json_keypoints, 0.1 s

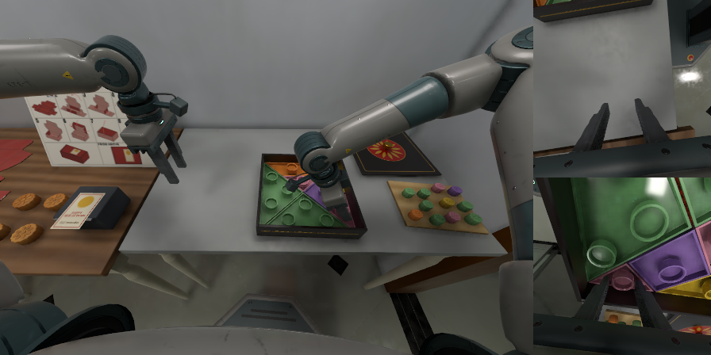R 432 -209 820, 2 -53 -85, 100 3 0, 49. L 451 276 931, 0 0 -100, -100 -3 0, 49. Base. Camera 133 7 1289, 66 5 -75, 7 -100 0
{"right": {"points": [430.0, -145.2, 922.1, 397.7, -210.0, 820.3, 466.9, -207.6, 820.4]}, "left": {"points": [450.8, 276.0, 1050.5, 416.0, 274.8, 930.6, 485.0, 277.1, 930.5]}, "base": [0.0, 0.0, 0.000]}

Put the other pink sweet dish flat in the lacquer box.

{"right": {"points": [430.7, -145.5, 945.2, 397.6, -206.3, 841.2, 466.9, -206.5, 842.4]}, "left": {"points": [450.8, 276.0, 1050.7, 416.0, 274.7, 930.7, 485.1, 277.0, 930.6]}, "base": [0.1, 0.1, 0.000]}
